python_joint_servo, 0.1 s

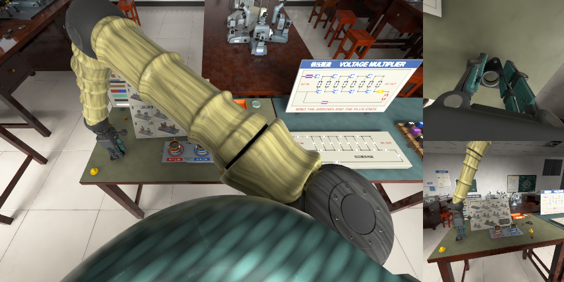R joints 107 -10 13 78 -18 -30 -26, 812 2 28, 0 0 -100, -82 57 0, 35. Torso joints 808. Base. Head -38 54. Camera 109 -45 833, 47 -36 -81, -62 -79 0
arm.servo_j([1.868, -0.181, 0.219, 1.359, -0.322, -0.529, -0.450])
arm.gripper.move(0.035)
torso.move(0.808)
base.move(0.000, 0.000, 0.000)
head.move(-0.663, 0.937)

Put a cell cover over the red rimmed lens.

arm.servo_j([1.929, -0.145, 0.195, 1.482, -0.296, -0.477, -0.403])
arm.gripper.move(0.026)
